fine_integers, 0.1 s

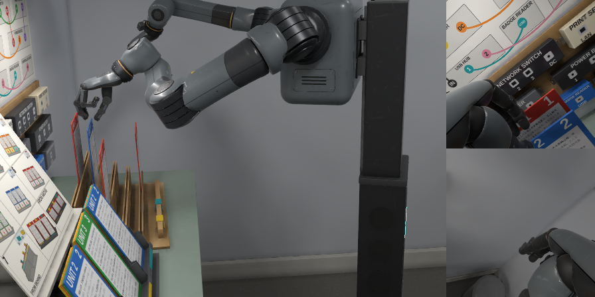R 723 -394 357, 0 0 -100, 91 -42 0, 96, tips 17 -13 122, 29 106 123, 6 107 125, -18 107 121. L 668 65 305, 23 11 -97, -89 -39 -25, 14, tips 17 -31 123, 25 -62 125, 6 -62 124, -13 -40 67. Base. Camera -176 1572 689, 29 -92 -28, -96 -29 -4
72295,-39431,35708,26445,16933,-12,9600,1685,-1271,12193,2906,10597,12349,560,10701,12461,-1797,10680,12108,66805,6524,30524,-24392,15974,-1962,1413,1665,-3121,12332,2485,-6184,12451,560,-6184,12439,-1312,-4034,6653,0,0,0

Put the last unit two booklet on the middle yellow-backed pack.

72286,-39435,35708,26444,16933,-12,9600,1682,-1267,12195,2905,10594,12350,560,10697,12462,-1797,10676,12109,66928,6524,30104,-24392,15974,-1960,1422,1673,-3130,12333,2527,-6268,12452,560,-6190,12436,-1314,-4035,6662,6,14,-2
